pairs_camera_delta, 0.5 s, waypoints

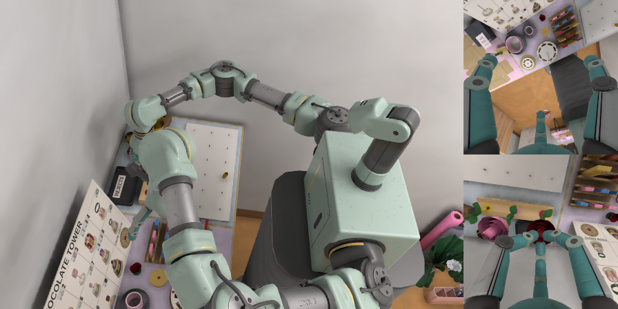R -274 25 1314, -8 60 80, -48 68 -56, 9, tips 0 -13 146, 11 6 146, -11 6 146. L -133 142 857, -11 62 78, 4 -78 62, 142, tips 0 82 147, 71 -41 147, -71 -41 147. Base. Camera 1291, 11 -61 -78

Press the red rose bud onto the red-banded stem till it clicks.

R: position x=-5 y=+1 z=-10 rotation rx=+2.9 ry=+2.7 rz=-1.9 grip=-9 thumb thumb_x=+0 thumb_y=+3 thumb_z=-2 index index_x=-4 index_y=-2 index_z=-2 middle middle_x=+4 middle_y=-2 middle_z=-2 | L: position x=+0 y=+1 z=+0 | base forward=+0 left=+0 turn_left=+0.0
